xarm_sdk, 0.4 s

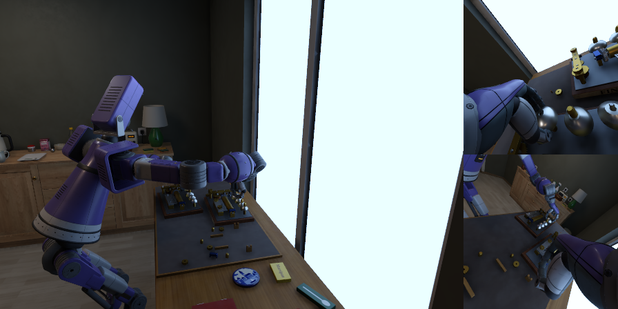R 471 -428 205, 0 0 -100, 18 98 0, 0, tips 17 40 106, 20 51 107, 6 43 68, -10 41 61. L 561 82 91, 17 0 -99, -99 1 -17, 44, tips 14 -14 124, 24 -73 125, 7 -73 125, -10 -43 56. Base. Camera -410 -1273 748, 68 68 -27, 71 -70 0
right.set_servo_cartesian([470.9, -427.6, 205.3, 179.9, 0.0, 169.7])
right.set_gripper_position(0)
right.move_thumb(17.2, 39.5, 105.8)
right.move_index(19.6, 51.2, 107.4)
right.move_middle(6.4, 43.3, 68.4)
right.move_ring(-9.9, 41.3, 60.6)
left.set_servo_cartesian([561.0, 82.0, 90.6, -170.4, 0.2, -90.3])
left.set_gripper_position(386)
left.move_thumb(14.3, -14.4, 123.9)
left.move_index(23.7, -73.3, 125.2)
left.move_middle(6.8, -72.6, 125.5)
left.move_ring(-10.0, -43.1, 56.0)
base.move(0.0, 0.0, 0.0)

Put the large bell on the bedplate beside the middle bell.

right.set_servo_cartesian([471.8, -427.5, 204.8, 180.0, 0.0, 169.7])
right.move_thumb(17.5, 40.7, 105.3)
right.move_index(20.2, 49.6, 106.1)
right.move_middle(6.4, 43.4, 68.7)
right.move_ring(-9.9, 41.4, 60.8)
left.set_servo_cartesian([560.3, 83.2, 85.7, -170.1, 1.3, -90.0])
left.set_gripper_position(254)
left.move_thumb(16.5, -30.1, 121.9)
left.move_index(22.4, -63.5, 123.5)
left.move_middle(6.8, -65.8, 123.9)
left.move_ring(-9.9, -42.3, 55.6)
